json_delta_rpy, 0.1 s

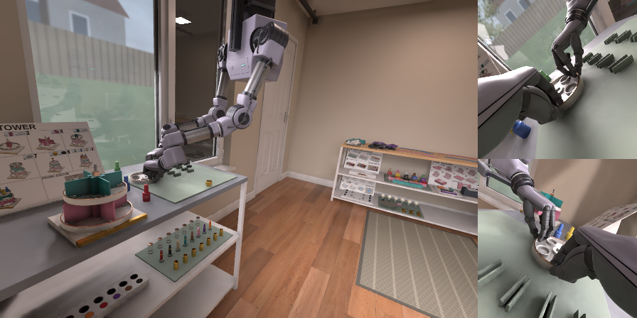R 465 -63 28, 12 43 -90, 73 58 37, 0, tips 15 39 125, 21 52 126, 5 52 125, -11 40 64, -27 37 58. L 489 46 27, 16 -34 -93, -39 84 -38, 0, tips 15 -41 124, 21 -53 125, 5 -54 125, -11 -40 64, -27 -38 57. Base. Camera 610 1057 390, -46 -85 -24, -89 46 8

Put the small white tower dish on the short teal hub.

{"right": {"position": {"x": -0.2, "y": 0.0, "z": 0.9}, "ring": {"ring_x": 0.0, "ring_y": 0.0, "ring_z": -1.9}, "little": {"little_x": 0.0, "little_y": 0.0, "little_z": -1.4}}, "left": {"position": {"x": 0.2, "y": 0.0, "z": 0.7}, "thumb": {"thumb_x": 0.5, "thumb_y": -2.6, "thumb_z": -1.5}, "index": {"index_x": 0.0, "index_y": 2.6, "index_z": -1.3}, "middle": {"middle_x": 0.0, "middle_y": 1.9, "middle_z": -1.6}, "ring": {"ring_x": 0.0, "ring_y": -0.1, "ring_z": -1.9}}}
